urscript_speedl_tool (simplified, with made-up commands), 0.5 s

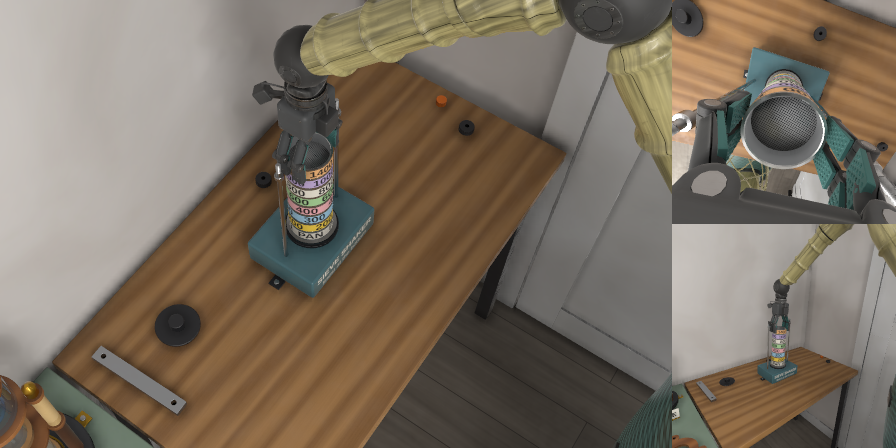R -42 1171 841, 0 100 0, 58 0 82, 78. Camera 1458, 0 86 52, 100 0 0

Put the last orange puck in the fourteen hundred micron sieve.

speedl(in_tool([-0.001, 0.001, -0.001, 0.00, 0.00, 0.00]), a=5)
rq_move(51)
